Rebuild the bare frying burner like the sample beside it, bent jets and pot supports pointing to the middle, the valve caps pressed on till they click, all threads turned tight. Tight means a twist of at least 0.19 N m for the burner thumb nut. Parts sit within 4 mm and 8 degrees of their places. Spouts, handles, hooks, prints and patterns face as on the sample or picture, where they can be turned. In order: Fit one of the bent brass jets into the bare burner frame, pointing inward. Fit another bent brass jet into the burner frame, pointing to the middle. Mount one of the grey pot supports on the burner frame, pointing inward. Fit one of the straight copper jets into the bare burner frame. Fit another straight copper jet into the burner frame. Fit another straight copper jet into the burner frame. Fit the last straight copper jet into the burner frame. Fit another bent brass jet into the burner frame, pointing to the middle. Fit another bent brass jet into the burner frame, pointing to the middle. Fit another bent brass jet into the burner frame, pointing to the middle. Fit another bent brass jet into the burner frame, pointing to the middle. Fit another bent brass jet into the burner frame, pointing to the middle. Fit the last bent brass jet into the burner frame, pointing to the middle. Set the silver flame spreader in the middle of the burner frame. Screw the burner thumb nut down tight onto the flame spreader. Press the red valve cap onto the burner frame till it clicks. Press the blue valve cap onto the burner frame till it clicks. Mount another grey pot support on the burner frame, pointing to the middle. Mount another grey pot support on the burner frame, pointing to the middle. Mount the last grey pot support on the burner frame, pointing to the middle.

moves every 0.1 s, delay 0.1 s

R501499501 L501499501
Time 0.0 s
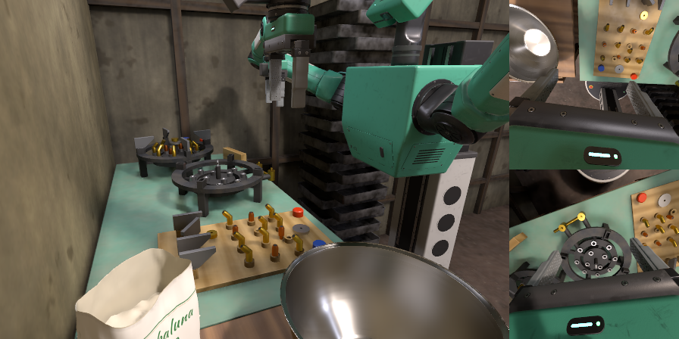C519 R521525491500600500522500403110e515485582 L518514382500600500477500597110e594474331

B499504502
B497515508
B494529515
B490542522
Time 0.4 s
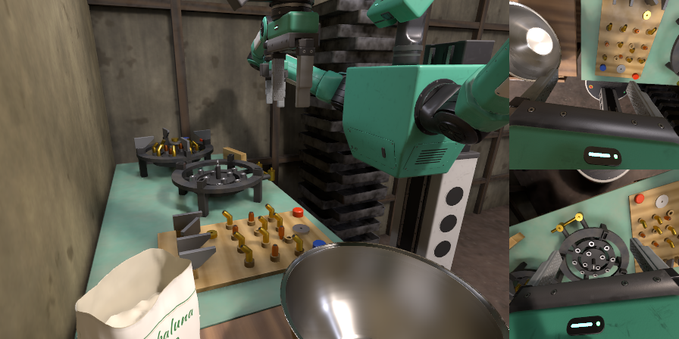C519 R522525487501600499524499403110e515485579 L520513379501600499476501597110e596474328

B487552528
B486557531
B486560532
B487556531
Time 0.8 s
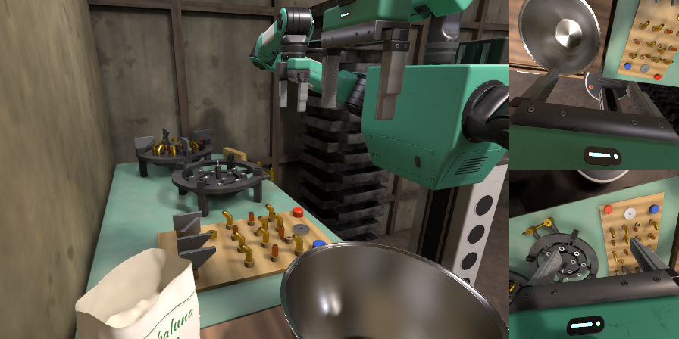C519 R533525456500600500532500405110e517485551 L540514348500600500468500595110e618474308

B488550528
B490541522
B494529515
B497514508
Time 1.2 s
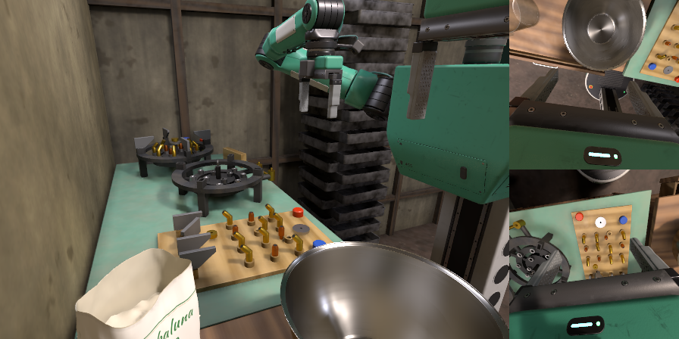C519 R544525431500600500539500408110e522485523 L560514323500600500461500592110e641474288

hold
hold
hold
hold
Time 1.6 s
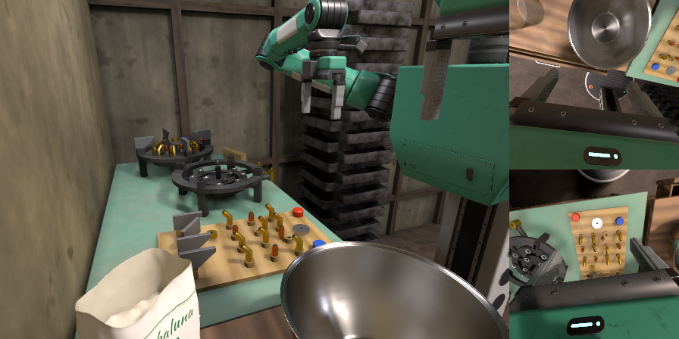C519 R544525430501600500539500408110e523485519 L560514323501600500461501592110e645474285

hold
hold
hold
R500500502
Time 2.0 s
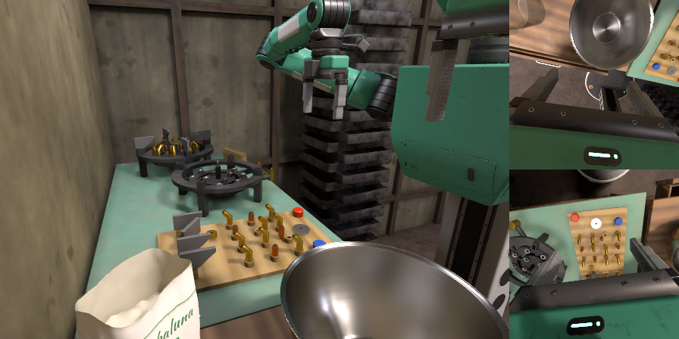C519 R545525429500600500539500408110e522485518 L561514322500600500460500592110e645474285

hold
hold
R495503499500514500460
R489508498500529500460
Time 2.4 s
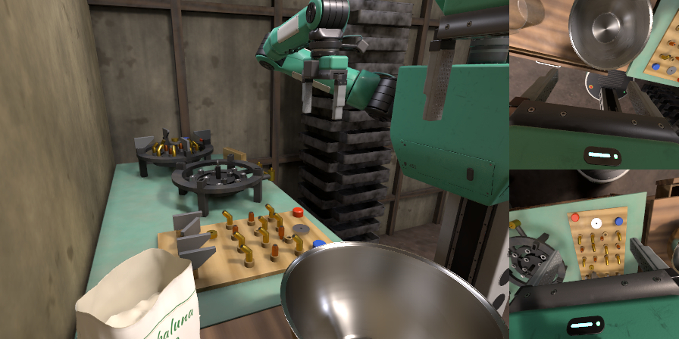C519 R545525429500600500538500407108e522485518 L561514322500600500460500592110e645474285

R485511498500538500460e502498502
R483512498500543501460e503495502
R482512497500545501470e502496501
R482512497500545500500e501498500
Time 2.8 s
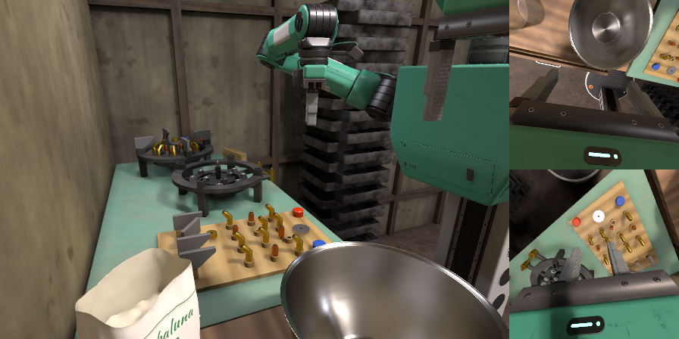C519 R538530428500600500481500402034e523484519 L561514322500600500460500592110e645474285

R482512497500546500500e500498499
R482512497500546501500e500498499
R483513497500545501500e500498498
R483514497499545501500e500498497
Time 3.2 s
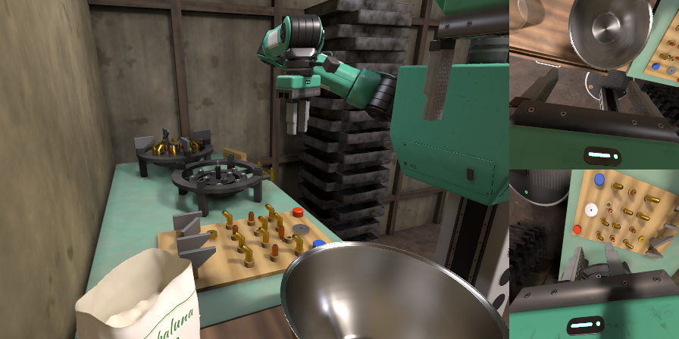C519 R530536426500600501424501434033e524483519 L561514322500600500460500592110e645474285

R482514497499545500500e500498496
R482516497500545500500
R482519497500545501500
R483523497500544501500
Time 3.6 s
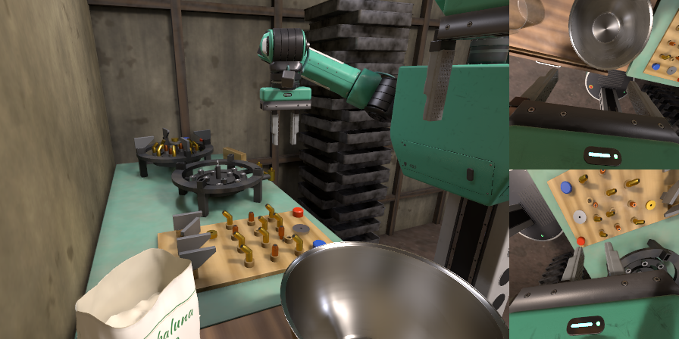C519 R522543425501600500400501495033e524482518 L561514322500600500460500592110e645474285

R484530497500544500500e495504492
R484537497500543500500e494506490
R485548497500540501500e491512489
R487557497499534501500e489519487
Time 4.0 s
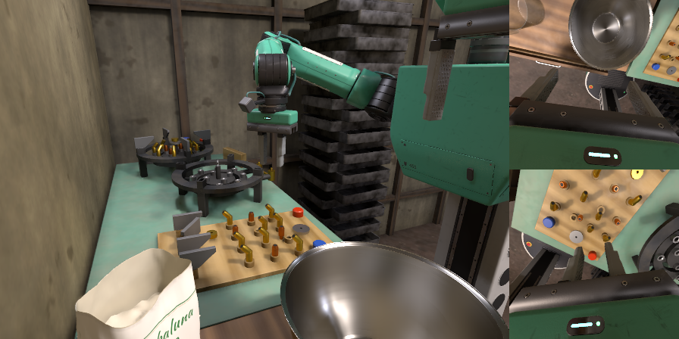C519 R514557423501600500416501555033e522483515 L561514322500600500460500592110e645474285

R492558499499523501500e489521488
R496553500500513500500
R499539501500506500500
R500525501
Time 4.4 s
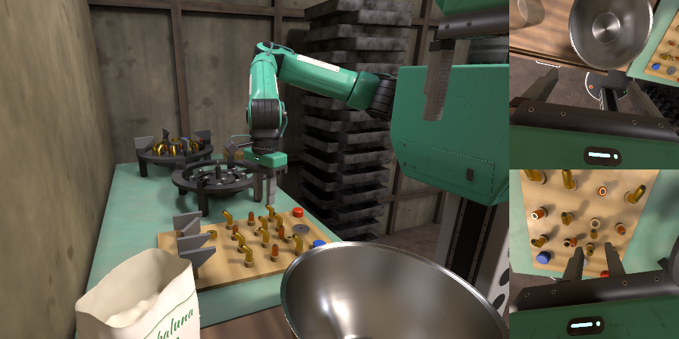C519 R511580422501600500437501577033e517492510 L561514322500600500460500592110e645474285

R501511501
hold
hold
hold
R500499500
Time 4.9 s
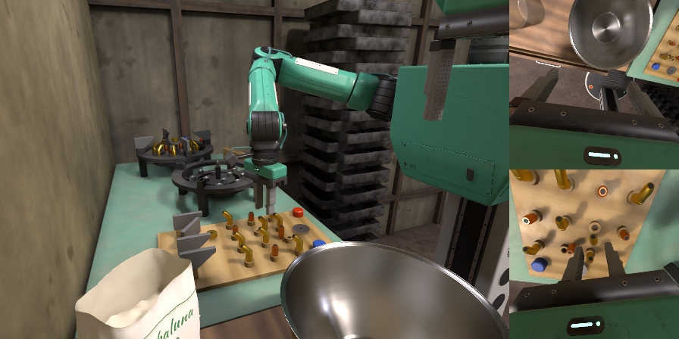C519 R511585422500600500437501578033e516495509 L561514322500600500460500592110e645474285

R500499500500501500500
R500500499500504500500
R500503499500507501500
R500509500500506501500
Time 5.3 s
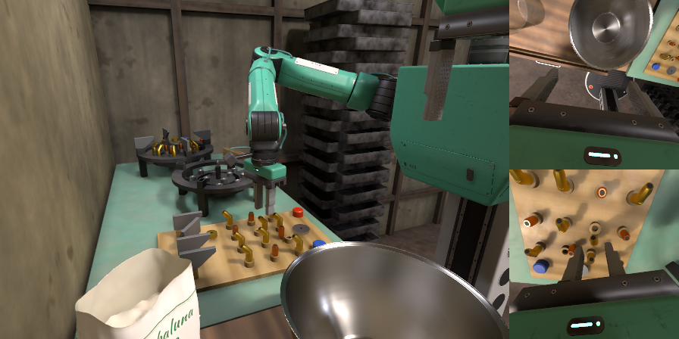C519 R511585422500600500440500580033e516495509 L561514322500600500460500592110e645474285

R500515501
R501520501
R501521501
R501516500e497507494
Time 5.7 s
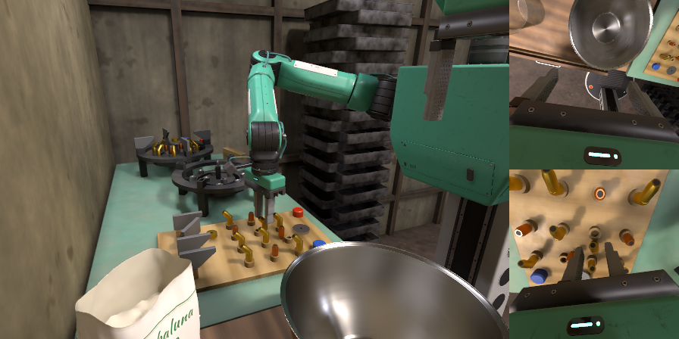C519 R510592422500600500443500582033e515498507 L561514322500600500460500592110e645474285

R501511501e498504495
R501505500
hold
hold
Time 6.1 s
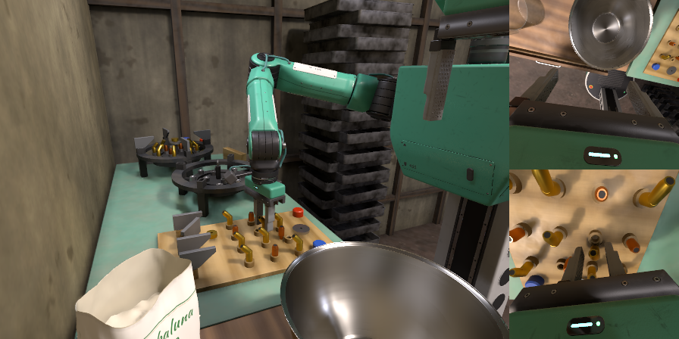C519 R510597422500600500443500582033e514500505 L561514322500600500460500592110e645474285

R501499501500500500467
hold
hold
hold
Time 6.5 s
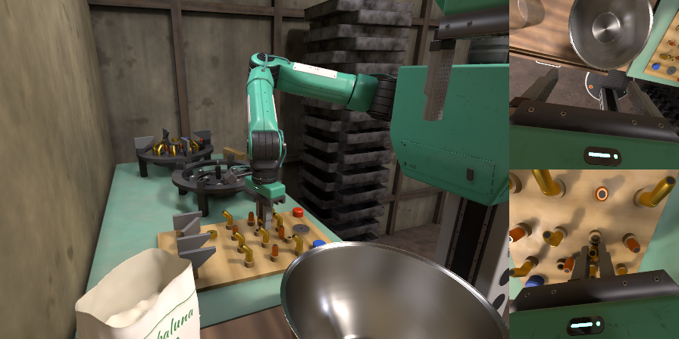C519 R510597422500600500443500582014e514500505 L561514322500600500460500592110e645474285

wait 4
R501498501
hold
R501498501
hold
hold
R501489501
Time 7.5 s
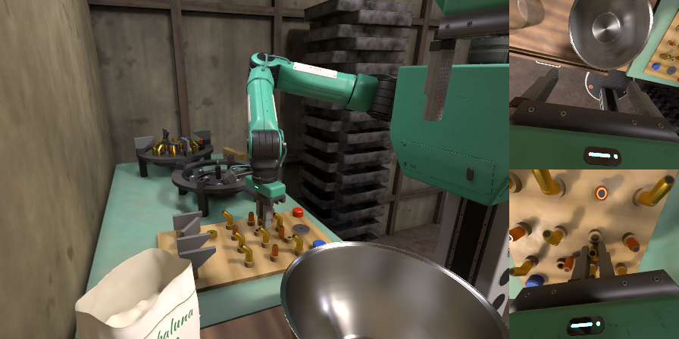C519 R511596422500600500443500582014e514500506 L561514322500600500460500592110e645474285

R500478503500499500500
R496466511500496500500
R491459521500492500500
R484462533500488500500
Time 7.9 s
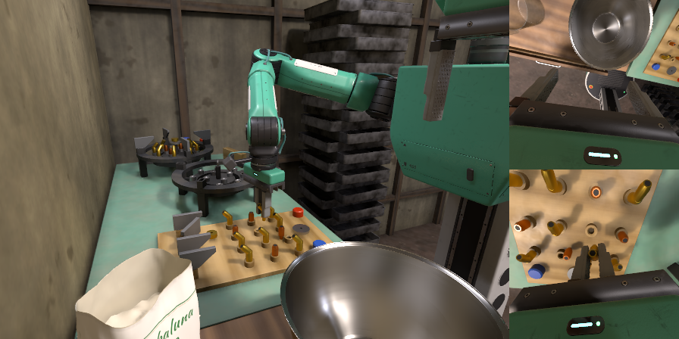C519 R509586425500600500440500580014e516497509 L561514322500600500460500592110e645474285

R480469543500485500500e516495542
R478477548500483500500e518499544
R478481549500482500500e519503543
R478485550500481500500e519507540
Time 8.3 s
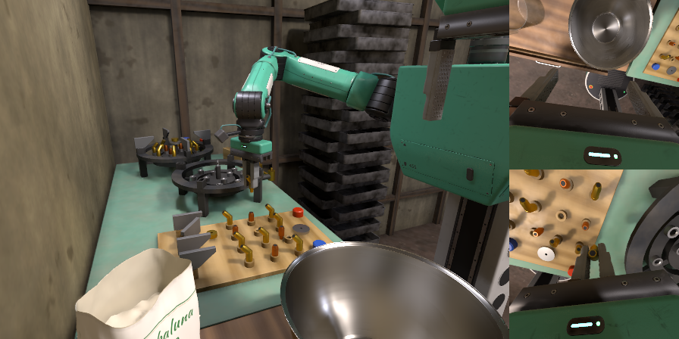C519 R501574442500600499424500565014e523494528 L561514322500600500460500592110e645474285

R478486550501481500500
R477487550501481500500
R477487550501481500500
R477487551500481500500
